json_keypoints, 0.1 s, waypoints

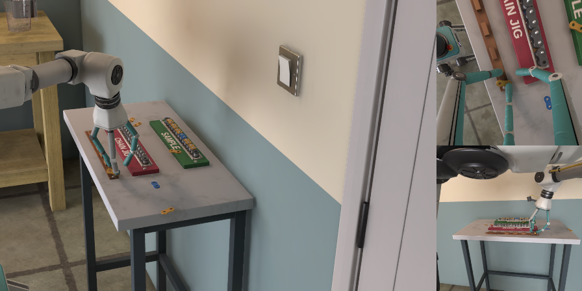R 426 -353 24, 15 24 -96, 65 -76 -9, 30, tips 0 -22 199, 19 11 199, -17 9 198. Base. Camera 13 -1834 756, 39 83 -40, 91 -41 3
{"arm": {"points": [407.3, -382.7, 138.7, 409.8, -334.6, 26.0, 441.9, -372.0, 21.7], "thumb": [0.0, -22.0, 199.2], "index": [19.0, 10.9, 199.3], "middle": [-17.1, 9.5, 198.3]}, "base": [0.0, 0.0, 0.000]}

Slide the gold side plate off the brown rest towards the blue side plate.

{"arm": {"points": [430.1, -422.7, 130.7, 432.7, -373.3, 18.4, 465.9, -411.7, 13.8], "index": [19.0, 10.8, 199.3], "middle": [-19.5, 10.8, 199.2]}, "base": [0.0, 0.4, 0.000]}
